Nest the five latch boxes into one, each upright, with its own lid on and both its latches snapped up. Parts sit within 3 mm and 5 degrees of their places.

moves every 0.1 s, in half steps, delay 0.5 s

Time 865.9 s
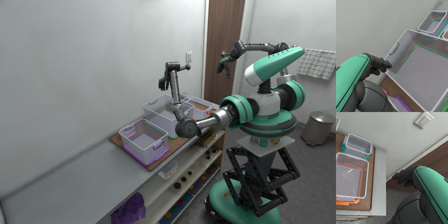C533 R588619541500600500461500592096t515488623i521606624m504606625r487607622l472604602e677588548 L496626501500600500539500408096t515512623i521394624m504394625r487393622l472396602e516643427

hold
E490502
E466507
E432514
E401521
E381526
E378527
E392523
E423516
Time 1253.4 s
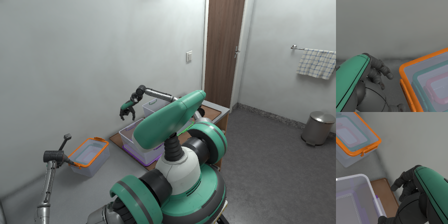C533 R428668493498600498400499503034t515513624i515580625m506544574r490540566l479539559e533644479 L357678414515591540594500466033t515487625i515420625m506456574r490460566l479461560e393662307

R500500500 B500496500
B500485500
B500470501
B500460502
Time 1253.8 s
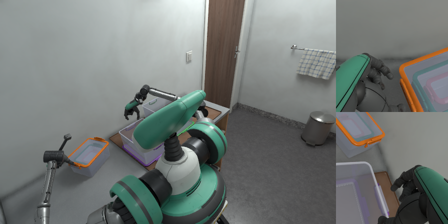C533 R431668494499600500400499500034t515513624i515580625m506544574r490540566l479539559e535644479 L357678414515591540594500466033t515487625i515420625m506456574r490460566l479461560e393663307

B500459501
B500467501
B500482501
hold
hold
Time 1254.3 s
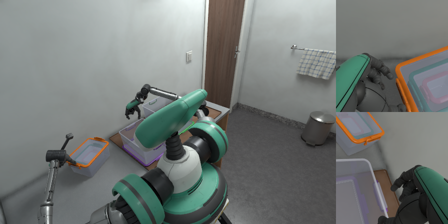C533 R436668499500600501400500500034t515513624i515580625m506544574r490540566l479539559e542644487 L361678418515590540594500466033t515487625i515420625m506456574r490460566l479461560e401663314

hold
hold
hold
hold
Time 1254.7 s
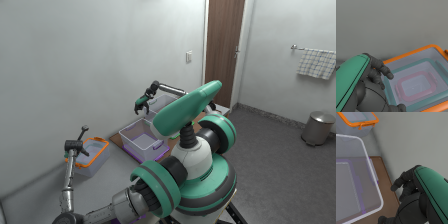C533 R446669510499600500400499500034t515513624i515580625m506544574r490540566l479539559e548644494 L371678428514591539594500466033t515487625i515420625m506456574r490460566l479461560e407663321

hold
hold
hold
hold
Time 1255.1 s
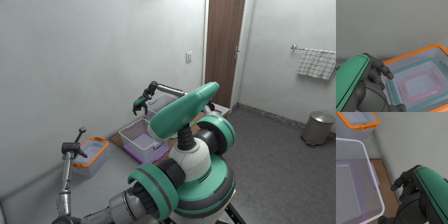C533 R444669508499600500400499500034t515513624i515580625m506544574r490540566l479539559e548644493 L370678427514591540594500466033t515487625i515420625m506456574r490460566l479461560e407663320

Rt500497500i500503500 L513496502499498501500t500503500i500496500
R500502500 L524492502496498501500
R500504500 L544486505493496501500
R500504500 L561482508492494500500
